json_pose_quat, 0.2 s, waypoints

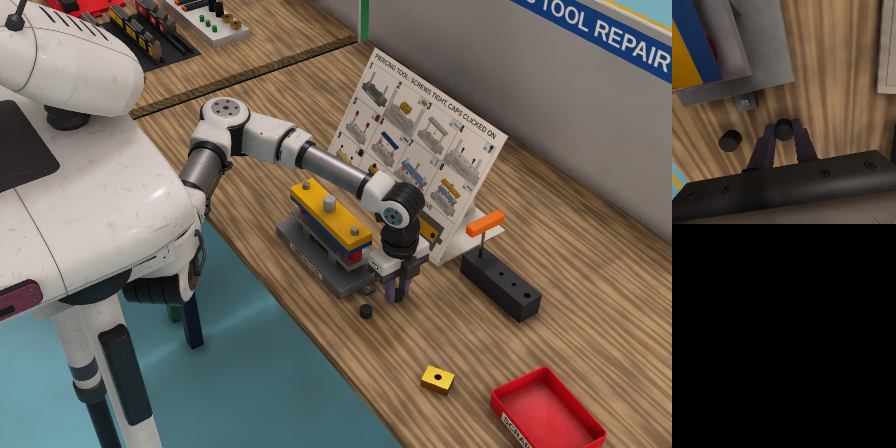R 676 -50 15, 1 0 -100, 100 0 1, 24. Base. Camera -26 -871 1140, 42 62 -66, 82 -57 -1
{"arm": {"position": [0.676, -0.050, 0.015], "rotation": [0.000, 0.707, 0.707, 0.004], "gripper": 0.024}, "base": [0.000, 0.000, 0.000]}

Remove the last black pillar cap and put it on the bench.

{"arm": {"gripper": 0.000}}
